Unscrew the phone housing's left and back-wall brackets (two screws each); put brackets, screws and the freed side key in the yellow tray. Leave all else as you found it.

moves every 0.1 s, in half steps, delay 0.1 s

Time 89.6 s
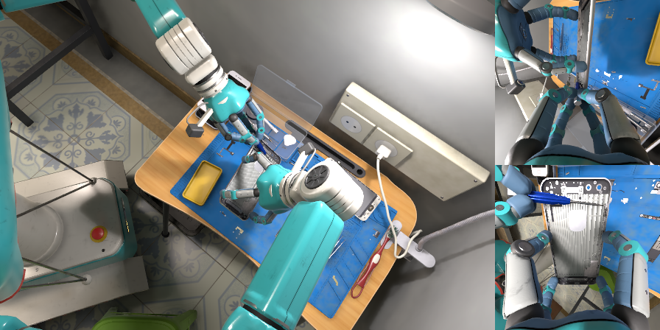C568 R507664303450582527516540409096t500445624i553500624m500554623r444500624e491619230 L508657328558571459421537452003t500509622i509500623m500492623r490500623e438630408

L499498499432416553500t500489494i484503490m500517490r517503490
L500498500432416553500i484503490r517503490
L499498499432416553500i484503490m500516490r517503490
L499498499432416553500i484503490r517503490
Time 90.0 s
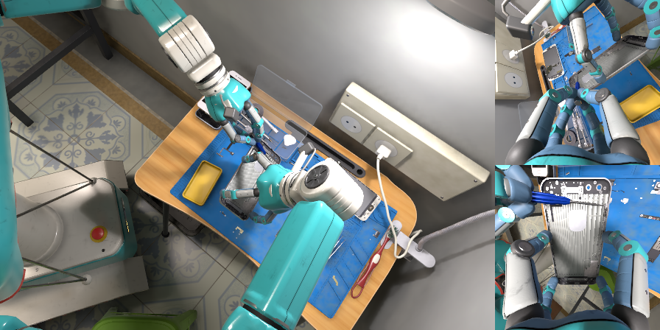C568 R507664303450582527516540410096t500445624i553500624m500554623r444500624e491619230 L508657328555572458464476410003t500508622i508500623m500492623r491500623e438638405

L499498499432416553500i484503490r517503490
L499498499432414553500i484503491r517503490
L499498499432414553500i484503491r517503490e492550470
L499498499432416553500i484503491r517503490
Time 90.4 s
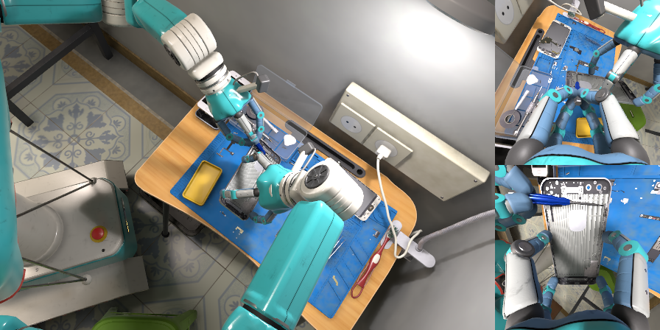C568 R507664303450582527516540410096t500445624i553500624m500554623r444500624e491619230 L508657328554572456536434434003t500508623i508500623m500492623r491500623e437647401

L499498499432416553500i484503490r517503490
L499500499432416553500i484503490r517503490
L500498497432416553500i484503490r517503490
L500496497432416553500i484503490r517503490e490544453
